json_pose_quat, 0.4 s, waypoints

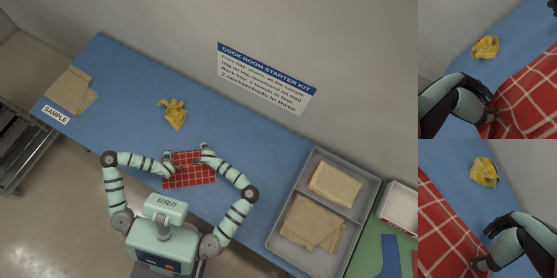R 638 -41 28, 0 0 -100, 90 44 0, 46, tips 12 10 105, 18 69 105, 3 69 105. L 542 137 31, 9 5 -99, -88 -47 -11, 16, tips 13 -28 103, 18 -59 105, 3 -54 105. Base. Camera 136 -251 1707, 32 11 -94, 27 -96 -2
{"right": {"position": [0.638, -0.041, 0.028], "rotation": [0.001, 0.527, 0.850, 0.000], "gripper": 0.046, "thumb": [0.012, 0.010, 0.105], "index": [0.018, 0.069, 0.105], "middle": [0.003, 0.069, 0.105]}, "left": {"position": [0.542, 0.137, 0.031], "rotation": [0.046, -0.857, 0.513, -0.026], "gripper": 0.016, "thumb": [0.013, -0.028, 0.103], "index": [0.018, -0.059, 0.105], "middle": [0.003, -0.054, 0.105]}, "base": [0.000, 0.000, 0.000]}

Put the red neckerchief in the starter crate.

{"right": {"position": [0.639, -0.041, 0.026], "rotation": [0.002, 0.536, 0.844, 0.002], "thumb": [0.013, 0.010, 0.104]}, "left": {"position": [0.544, 0.137, 0.029], "rotation": [0.065, -0.854, 0.515, -0.040], "gripper": 0.022, "thumb": [0.012, -0.022, 0.104], "index": [0.018, -0.057, 0.105], "middle": [0.003, -0.057, 0.105]}}
